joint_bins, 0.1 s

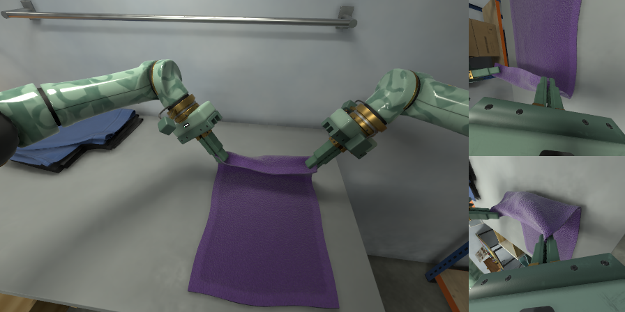R joints 106 33 -95 70 -75 88 -11, 601 -112 919, -16 61 -78, 22 -75 -63, 3. L joints 105 32 -93 70 -77 88 -10, 601 100 917, -16 -60 -78, 22 75 -63, 4. Torso joints 211. Base. Head 8 40. Camera 209 12 1253, 76 11 -64, 14 -99 0

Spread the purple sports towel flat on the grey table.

126 131 128 134 129 126 131 0 126 131 128 135 129 125 132 0 128 128 128 128 128 128
